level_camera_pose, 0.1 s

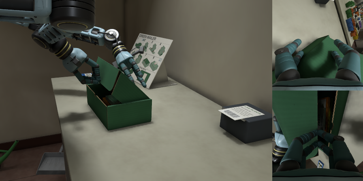R -146 255 856, 61 73 30, -66 68 -32, 0, tips 19 -4 130, 19 6 131, -19 5 132, -19 -5 130. L 8 276 885, 47 62 -62, -17 -63 -76, 83, tips 19 49 131, 19 -50 131, -19 -49 131, -19 50 131. Base. Camera 391, 0 33 94, 100 -1 0
R463564464561573530434568468000t500500500i500500500m500500500r500500500 L502569471547562438483437424083t500500500i500500500m500500500r500500500 B500500500

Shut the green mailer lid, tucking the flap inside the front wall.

R463565464561573530434568468000t500515492i500477487m500475485r500522487 L502569471551561439480440422083i500499500m500501501r500499500
